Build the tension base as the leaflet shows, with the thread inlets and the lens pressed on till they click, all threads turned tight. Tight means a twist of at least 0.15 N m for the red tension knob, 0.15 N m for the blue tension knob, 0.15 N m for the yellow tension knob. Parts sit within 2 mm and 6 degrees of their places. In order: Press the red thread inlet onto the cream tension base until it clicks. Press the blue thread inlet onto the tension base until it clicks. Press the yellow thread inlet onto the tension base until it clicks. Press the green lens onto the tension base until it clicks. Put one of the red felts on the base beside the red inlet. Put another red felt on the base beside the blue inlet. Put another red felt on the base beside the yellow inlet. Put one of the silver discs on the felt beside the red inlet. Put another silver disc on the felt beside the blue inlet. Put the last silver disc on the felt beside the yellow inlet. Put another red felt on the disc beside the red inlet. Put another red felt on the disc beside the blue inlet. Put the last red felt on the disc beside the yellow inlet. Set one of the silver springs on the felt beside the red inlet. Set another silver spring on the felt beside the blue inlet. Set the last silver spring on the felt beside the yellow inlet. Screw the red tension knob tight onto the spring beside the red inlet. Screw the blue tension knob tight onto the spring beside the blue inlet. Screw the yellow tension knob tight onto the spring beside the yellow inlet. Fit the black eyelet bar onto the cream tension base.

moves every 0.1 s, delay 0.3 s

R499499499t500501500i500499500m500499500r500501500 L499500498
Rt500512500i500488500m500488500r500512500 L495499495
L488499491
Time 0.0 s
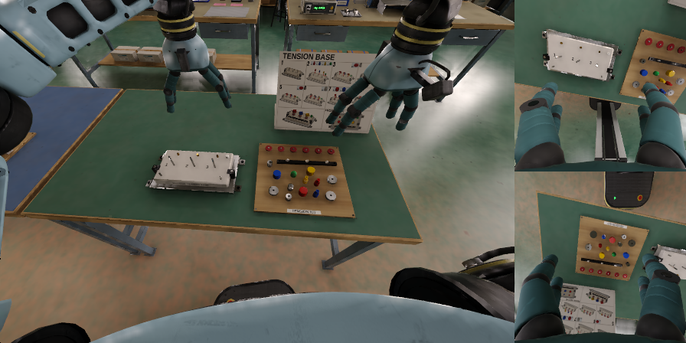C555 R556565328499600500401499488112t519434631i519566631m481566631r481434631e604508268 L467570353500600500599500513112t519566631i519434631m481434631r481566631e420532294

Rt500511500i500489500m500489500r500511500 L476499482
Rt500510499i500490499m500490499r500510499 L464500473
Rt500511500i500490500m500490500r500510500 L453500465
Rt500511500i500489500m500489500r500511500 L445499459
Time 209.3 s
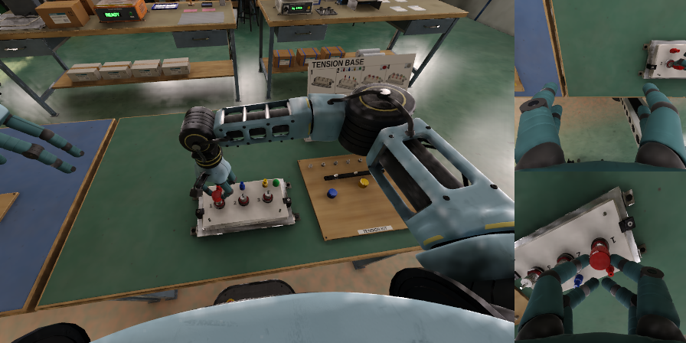C555 R473621321500600500404500527023t519480631i519519631m481509628r481491628e550555315 L401568305500600500599500513112t519566631i519434631m481434631r481566631e374547242

Rt500508498m500499500r500501500
Rm500499500r500501500
R501502499500502500500t500509497i500487496m500497499r500503499
R503502499500511500500i500486495
R505502498500524500500i500487496
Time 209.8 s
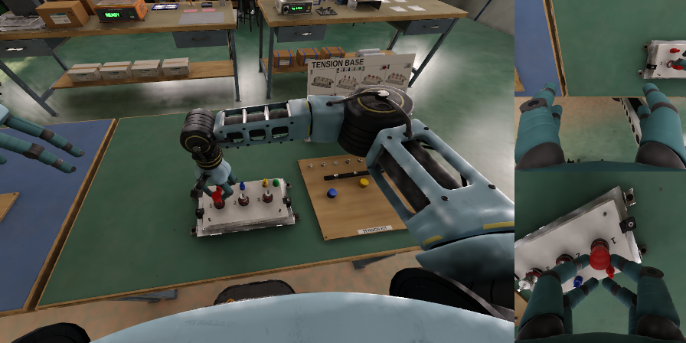C555 R473621322500600500404500527022t519480631i519519631m481510628r481490628e549556315 L401568305500600500599500513112t519566631i519434631m481434631r481566631e374547242

R507501496501541500500t500508498m500499500r500500499
R508501494501556500500
R508501491500564500500
R507502490500568500500
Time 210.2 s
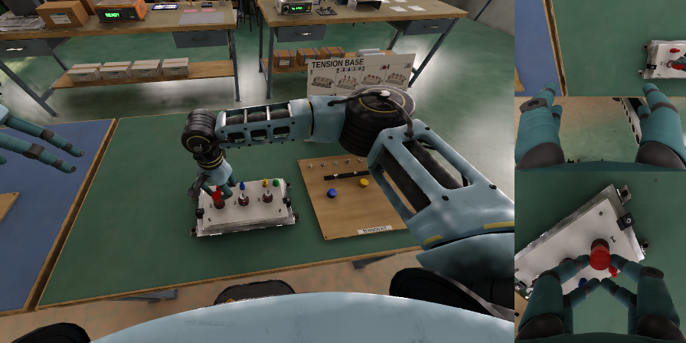C555 R474622321500600500410500544022t519481630i519519631m481508627r481492627e550556316 L401568305500600500599500513112t519566631i519434631m481434631r481566631e374547242

R505502489500568500500
R503501488500569499500
R500501488500569499500
R498502488500569500500t500509497i500486495r500501500
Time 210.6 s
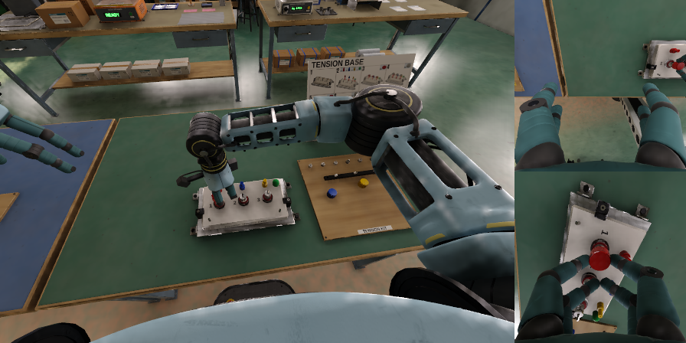C555 R476622318500600500465500594022t518480631i519519631m481508627r481492626e552556316 L401568305500600500599500513112t519566631i519434631m481434631r481566631e374547242

R496502490500568500500e493498500
R494502491500568500500e491499499 Le500498500
R492501493500569500500
R490501494500569500500t501511497i500485495m500498499r500502500
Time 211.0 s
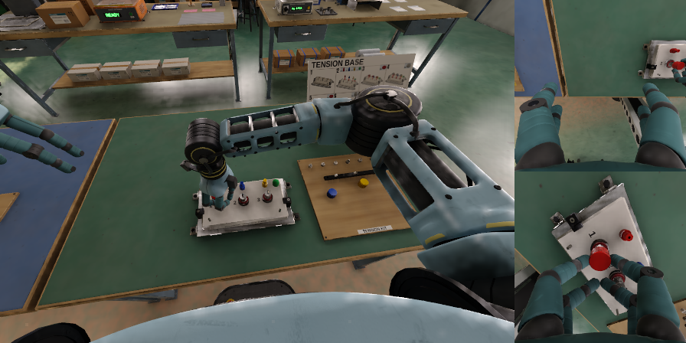C555 R476622314500600500546500589022t518480630i519519631m481507627r481492626e552556316 L401568305500600500599500513112t519566631i519434631m481434631r481566631e374547242

R490501497500569500500
R489501499500569500500
R490502502500569500500t500510497
R490502504500568500500t500509498i500486496m500500499r500500499
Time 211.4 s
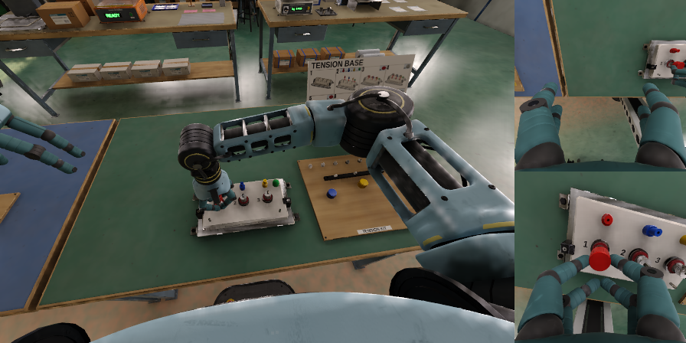C555 R473622312500600500596500527022t518481630i519519631m481507627r481493627e550556316 L401569305500600500599500512112t519566631i519434631m481434631r481566631e374547242

R492502506500568500500t500508498i500487496m500501500r500499500
R493501508500568500500t500507498m500502501r500498501
R495502509500569501500t500506498i500488496m500502501r500498501
R497502510500569501500i500489496m500502501r500497501
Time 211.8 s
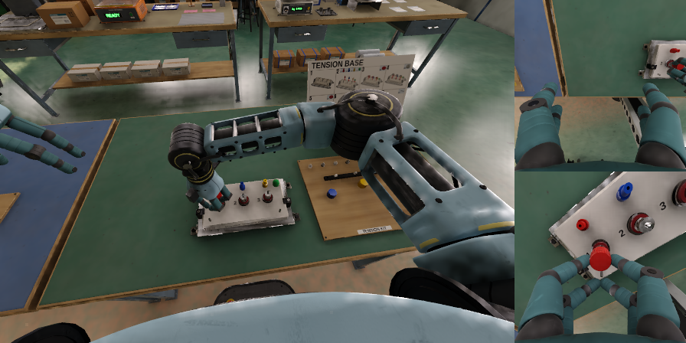C555 R469622313500600501585500447022t518481630i519519631m481507627r481493627e546557315 L401569305500600500599500513112t519566631i519434631m481434631r481566631e374547242

R499502511500569501500i499489497m500502501
R501501511500568500500m500501500r500499500
R504501511500568500500t501508498i499485495m500497499r500503499
R506501510500567500500t501509497i499483494m500496498r500505498
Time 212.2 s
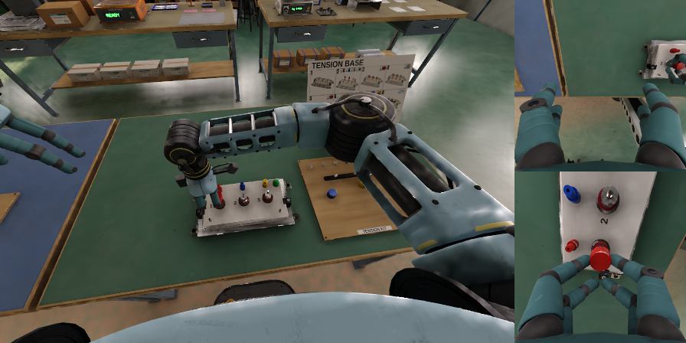C555 R467622316500600500518500402022t518481630i519519631m481509628r481490628e544558314 L401569305500600500599500513112t519566631i519434631m481434631r481566631e374547242

R507501508500558501500i499483494m500495498
R506501505500546501500i499484495m500498499
R505501502500528500500i499485495r500501500
hold
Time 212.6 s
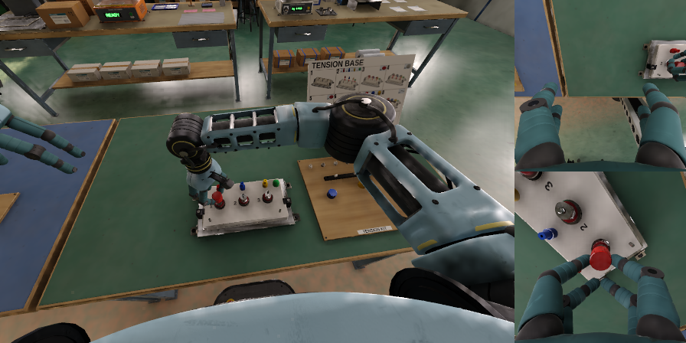C555 R468622320501600500441500420022t519481630i519519631m481507627r481492627e544558314 L401569305500600500599500513112t519566631i519434631m481434631r481566631e374547242

R501501500501504500500t500508498i499486495m500501500r500500501
hold
R501501499t500507498i499486496
Rt500506498i500490497
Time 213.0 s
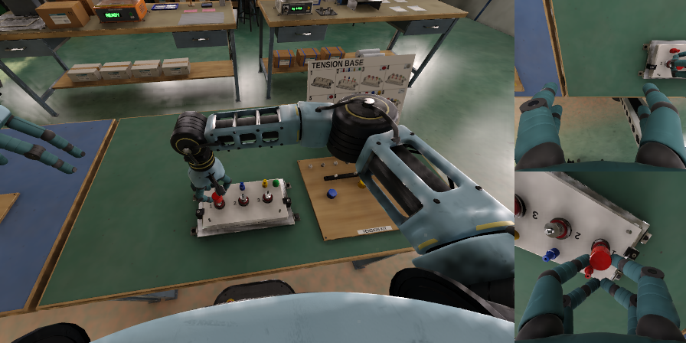C555 R469622321500600500418500443022t519481630i519519631m481507627r481493627e545559314 L401569305500600500599500513112t519566631i519434631m481434631r481566631e374547242

R501501499500499500500t500502500i500497499
R501501499500497500500t500499500i500501500m500501500r500499500
R500501498500493500500t500497500i500503500m500503500r500496500
R499501497500487501500t500496500i500504500m500504500r500495500
R498500496500474501500
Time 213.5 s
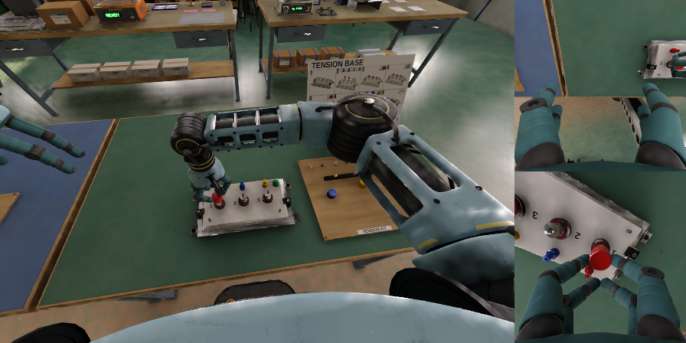C555 R469622321500600500418500443023t519481630i519520631m481508627r481493628e545558315 L401569305500600500599500513112t519566631i519434631m481434631r481566631e374547242

R497499494500461500500t500499500i500501500m500507502r500493501
R497499491500447500500m500509503r500491502
R497499490500438500500t500500501m500510503r500491502
R499499488500433501500r500492502
